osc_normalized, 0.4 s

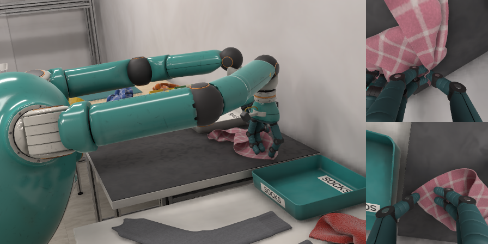R 662 -145 20, -1 3 -100, -26 97 3, 27, tips 0 -23 145, 12 21 146, -12 22 147. L 722 -34 41, 30 -24 -92, 77 63 9, 0, tips 0 7 146, 12 -7 147, -12 -4 146. Base. Camera 49 -1191 498, 32 90 -30, 93 -36 -8

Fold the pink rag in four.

[0.000, 0.000, -0.032, 0.000, 0.000, 0.000, 0.56, 0.000, 0.000, 0.000, 0.000, 0.000, 0.000, 0.000, 0.000, 0.000, 0.000, 0.000, 0.000, 0.000, 0.000, 0.000, 1.00, 0.000, 0.000, 0.000, 0.000, 0.000, 0.000, 0.000, 0.000, 0.000, 0.000, 0.000, 0.000]
